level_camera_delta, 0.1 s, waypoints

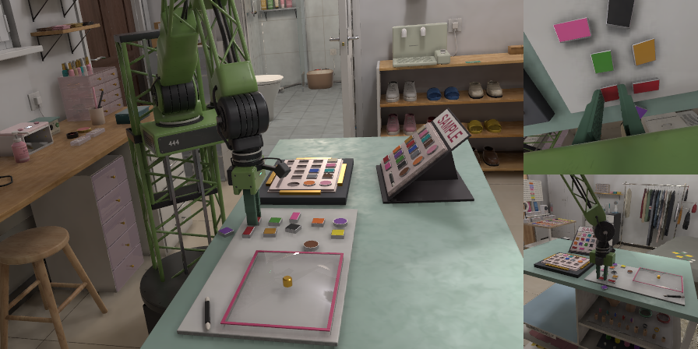R -63 484 1024, 0 100 -1, -20 -1 -98, 25. Base. Camera 495, -3 34 94, 100 10 0

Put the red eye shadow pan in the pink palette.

R502485502501500500475 B500500500
